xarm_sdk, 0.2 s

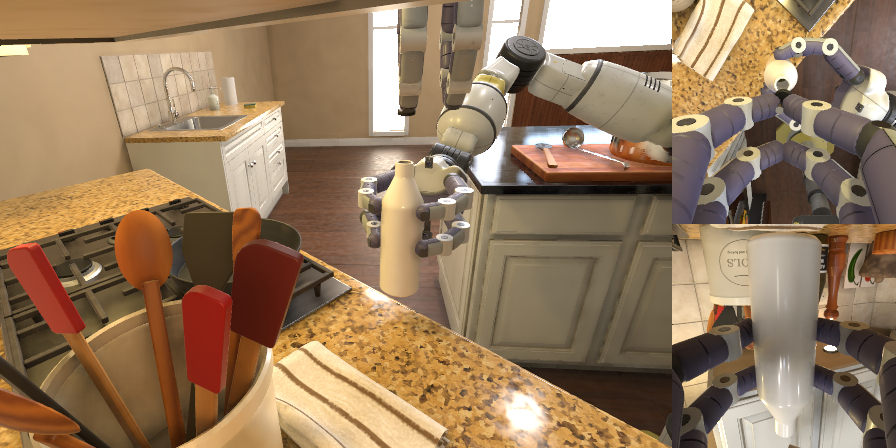R 825 235 175, 33 94 0, -94 33 0, 50, tips 30 -37 233, 29 39 233, -29 38 233, -29 -36 233. L 790 223 367, 0 0 -100, 0 -100 0, 0, tips 29 10 233, 29 -16 234, -29 -10 233, -29 9 233. Camera 847 767 427, 13 -90 -42, -99 -12 -4
right.set_servo_cartesian([824.8, 235.1, 175.3, 45.6, 89.8, 116.1])
right.set_gripper_position(211)
right.move_thumb(29.7, -36.6, 233.1)
right.move_index(29.5, 39.1, 232.9)
right.move_middle(-29.5, 37.9, 232.7)
right.move_ring(-29.5, -36.2, 232.6)
left.set_servo_cartesian([789.8, 223.1, 366.9, 179.7, 0.0, 0.0])
left.set_gripper_position(0)
left.move_thumb(29.2, 9.7, 232.8)
left.move_index(29.5, -16.0, 233.9)
left.move_middle(-29.5, -9.9, 233.1)
left.move_ring(-29.5, 8.7, 233.2)

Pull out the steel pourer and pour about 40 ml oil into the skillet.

right.set_servo_cartesian([824.8, 235.2, 176.1, 55.3, 89.8, 125.8])
right.set_gripper_position(148)
right.move_thumb(29.6, 1.4, 218.0)
right.move_index(29.5, -15.3, 208.3)
right.move_middle(-29.5, -15.0, 209.6)
right.move_ring(-29.5, 14.0, 210.5)
left.set_servo_cartesian([790.5, 224.0, 369.2, 180.0, 0.0, 0.0])
left.move_thumb(29.2, -3.3, 226.8)
left.move_index(29.5, 11.0, 220.9)
left.move_middle(-29.5, 13.1, 221.1)
left.move_ring(-29.5, -15.3, 221.2)
